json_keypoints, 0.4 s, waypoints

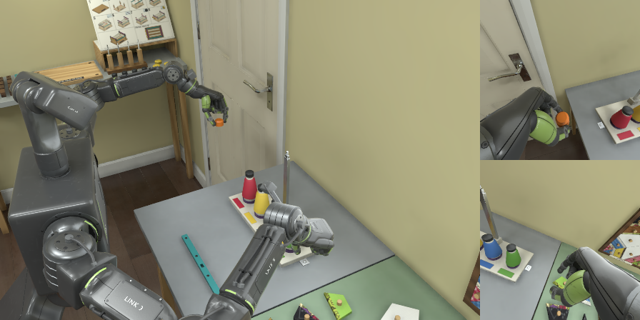R 554 -199 188, -3 30 -95, 99 13 1, 17, tips 15 25 124, 15 70 125, 7 43 74, -10 40 66, -22 39 59. L 498 435 214, 11 -45 -89, -96 -26 1, 14, tips 16 -27 124, 15 -68 125, 7 -44 68, -10 -42 60, -21 -40 54. Base. Camera 196 -945 978, 22 81 -55, 96 -28 -3
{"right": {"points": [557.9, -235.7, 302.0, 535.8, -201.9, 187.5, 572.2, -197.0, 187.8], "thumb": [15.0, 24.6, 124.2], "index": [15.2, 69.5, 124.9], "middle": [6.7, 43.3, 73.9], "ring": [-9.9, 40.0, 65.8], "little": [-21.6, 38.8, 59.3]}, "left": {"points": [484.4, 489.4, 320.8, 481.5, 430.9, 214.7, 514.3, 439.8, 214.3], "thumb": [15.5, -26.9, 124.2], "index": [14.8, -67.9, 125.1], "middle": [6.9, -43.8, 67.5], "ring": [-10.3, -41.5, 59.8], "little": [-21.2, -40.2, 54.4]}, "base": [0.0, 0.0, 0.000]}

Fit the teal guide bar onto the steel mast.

{"right": {"points": [488.0, -176.6, 257.7, 467.0, -141.3, 143.8, 498.7, -136.5, 144.0], "thumb": [15.5, 26.6, 123.8], "index": [15.8, 68.0, 124.5], "middle": [6.5, 43.2, 73.8], "ring": [-9.9, 40.0, 66.5], "little": [-21.1, 39.3, 59.8]}, "left": {"points": [484.5, 489.4, 320.7, 488.4, 432.8, 214.5, 507.7, 438.0, 214.3], "thumb": [15.7, -31.6, 123.2], "index": [15.4, -63.1, 124.2], "middle": [6.8, -43.9, 67.8], "ring": [-10.4, -42.0, 59.3], "little": [-20.8, -40.2, 54.0]}, "base": [0.1, 0.1, 0.000]}
